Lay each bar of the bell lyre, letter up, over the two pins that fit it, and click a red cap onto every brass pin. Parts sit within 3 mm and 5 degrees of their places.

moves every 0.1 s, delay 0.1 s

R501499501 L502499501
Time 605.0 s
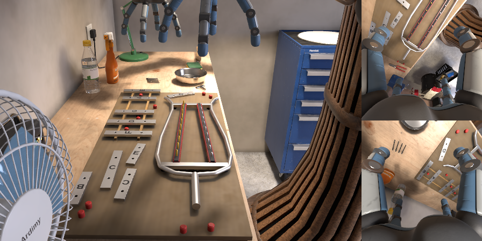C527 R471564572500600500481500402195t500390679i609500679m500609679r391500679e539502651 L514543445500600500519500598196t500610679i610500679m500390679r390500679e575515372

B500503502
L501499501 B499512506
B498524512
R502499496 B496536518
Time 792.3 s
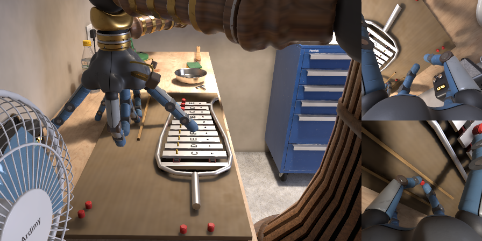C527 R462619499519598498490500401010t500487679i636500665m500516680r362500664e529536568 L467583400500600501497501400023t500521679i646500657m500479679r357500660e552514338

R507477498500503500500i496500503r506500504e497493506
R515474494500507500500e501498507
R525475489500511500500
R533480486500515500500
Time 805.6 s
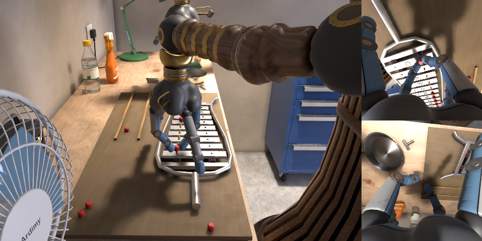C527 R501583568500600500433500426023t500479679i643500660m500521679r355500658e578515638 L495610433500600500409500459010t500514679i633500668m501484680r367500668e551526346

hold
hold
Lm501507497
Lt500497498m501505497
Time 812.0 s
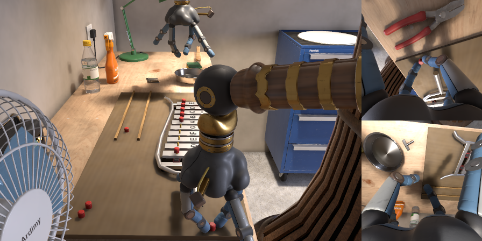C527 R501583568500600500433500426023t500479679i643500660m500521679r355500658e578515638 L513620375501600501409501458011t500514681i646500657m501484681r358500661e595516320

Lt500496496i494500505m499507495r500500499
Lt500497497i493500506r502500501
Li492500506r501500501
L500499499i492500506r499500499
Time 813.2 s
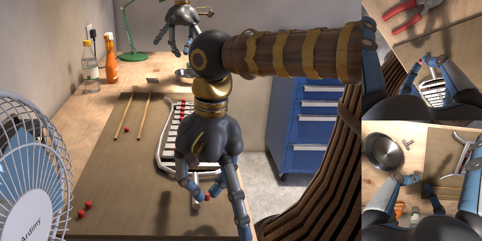C527 R501583568500600500433500426023t500479679i643500660m500521679r355500658e578515638 L509606388500600500409500458010t500514679i632500668m500484679r367500668e586513321

L489489550
L489492551r501500501
L489494550
L489496550
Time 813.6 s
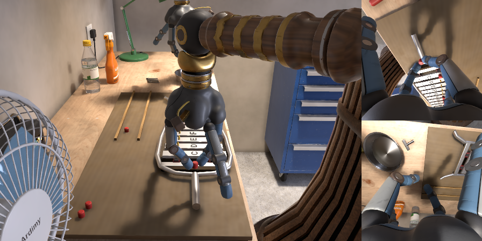C527 R501583568500600500433500426023t500479679i643500660m500521679r355500658e578515638 L504602410500600500409500458010t500514679i632500668m500484679r367500668e569518329

L488498550
L489500548
L490502544
L492504539
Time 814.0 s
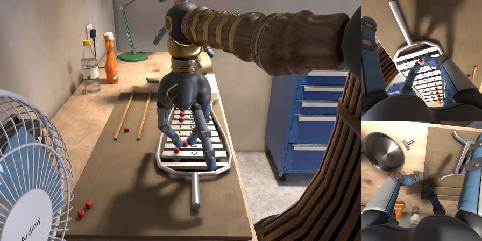C527 R501583568500600500433500426023t500479679i643500660m500521679r355500658e578515638 L499603431500600500409500458010t500514679i632500668m500484679r368500669e553523342

L493505531
L495506524
L497507515
L499507508
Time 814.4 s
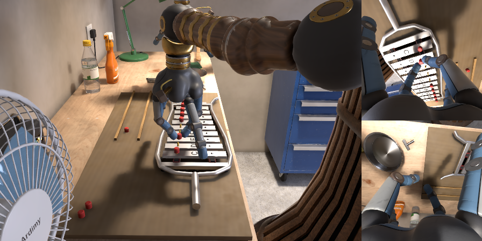C527 R501583569500600500433500426023t500479679i643500660m500521679r355500658e578515638 L496605442501600500409500458010t500514679i632500668m500484679r368500669e545526350

hold
L501501499
hold
hold
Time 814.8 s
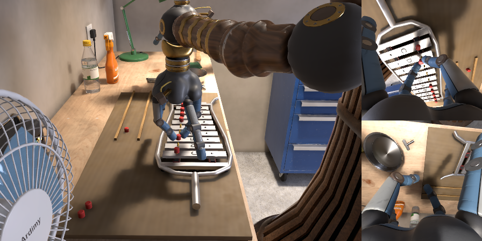C527 R501583568500600500433500426023t500479679i643500660m500521679r355500658e578515638 L496607443500600500409500458010t500514679i632500668m500484679r368500669e545527351

hold
hold
hold
L501499498
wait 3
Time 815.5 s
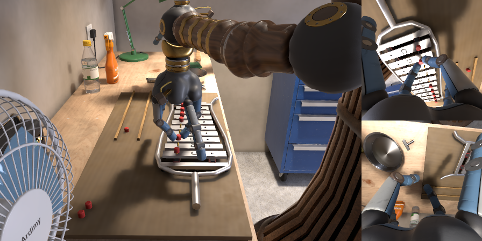C527 R501583568500600500433500426023t500479679i643500660m500521679r355500658e578515638 L496607442500600501409500458010t500514679i632500668m500484679r368500669e546527350

L501502500
L500504499500501500500
L500504499
L501503499
L501504500
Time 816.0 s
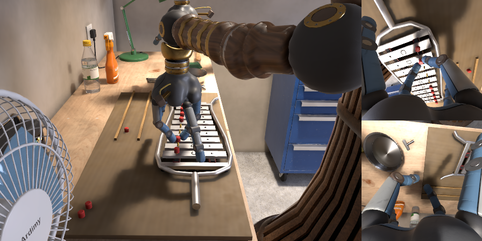C527 R501583568500600500433500426023t500479679i643500660m500521679r355500658e578515638 L496608442500600500409500459010t500514679i632500668m500484679r368500669e546527351

L501504499
L501504499t500496498m501505498
L501504499
L501503500
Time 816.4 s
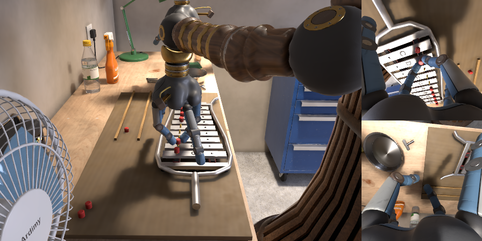C527 R501583568500600500433500426023t500479679i643500660m500521679r355500658e578515638 L496610442500600500409500459010t500513679i632500668m501484680r368500669e546528351

hold
hold
hold
Lt500498499m500503499
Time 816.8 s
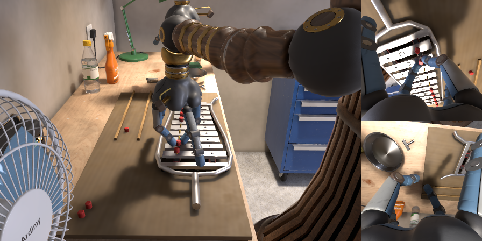C527 R501583568500600500433500426023t500479679i643500660m500521679r355500658e578515638 L496611443500600500409500459010t500513679i632500668m501484680r368500669e546528351

Lt500499500m500501500
Lt500501500m500499500
Lt500502500m500498500
Lt500503499m500498499
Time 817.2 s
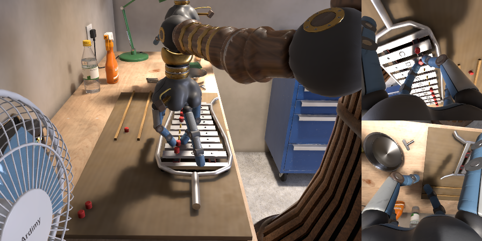C527 R501583568500600500433500426023t500479679i643500660m500521679r355500658e578515638 L496611443500600500409500459013t500514679i632500668m501482680r368500669e546528351

Lt500503500m500497500
Lt500506500i506500496m500496499r494500496
Li509500493m500497499r490500493
Li510500492m500499499r490500492
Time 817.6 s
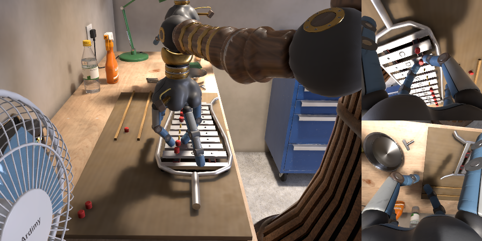C527 R501583568500600500433500426023t500479679i643500660m500521679r355500658e578515638 L496611443500600500409500459021t500520679i635500666m501479679r364500666e546528351

Li508500494r493500494
L501497499i505500496
L501492499i502500498r495500496
L498486496
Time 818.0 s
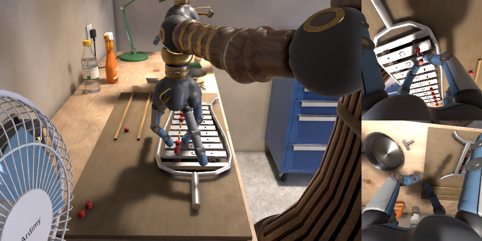C527 R501583568500600500433500426023t500479679i643500660m500521679r355500658e578515638 L496610442500600500409500459024t500521679i645500659m501478679r357500660e546528351

L494483491i503500497
L486484483i503500497
L477488475i503500497
L471492468
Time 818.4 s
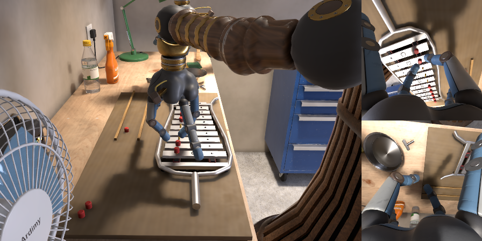C527 R501583568500600500433500426023t500479679i643500660m500521679r355500658e578515638 L491604437500600500409500459024t500521679i640500662m501478679r354500658e546523348

L468494464i503500497
L467496463499500501500i503500497
L467497463
L467498463
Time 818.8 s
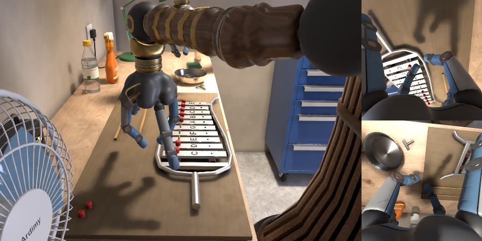C527 R501583568500600500433500426023t500479679i643500660m500521679r355500658e578515638 L476602422500600500409500459024t500521679i637500665m501478679r354500658e545518345

L467500464
L466502464i506500495
L467503464500499501500
L470505466
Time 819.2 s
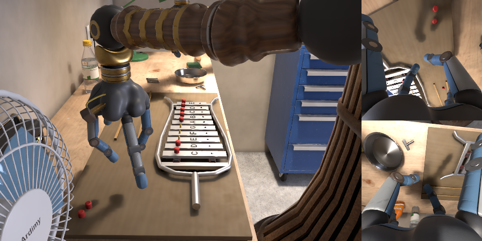C527 R501583568500600500433500426023t500479679i643500660m500521679r355500658e578515639 L461602407500600500409500459024t500521679i638500665m501478679r354500658e543515345

L473506470i505500496
L479507476i505500496e489496508
L484508482i505500496
L489509487i504500496
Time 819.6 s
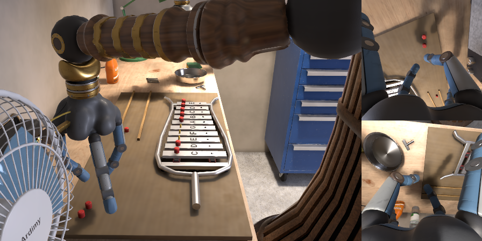C527 R501583568500600500433500426023t500479679i643500660m500521679r355500658e578515639 L449605394500600500409500459024t500521679i643500661m501478679r354500658e540514347

L494509493
L498506497
hold
hold
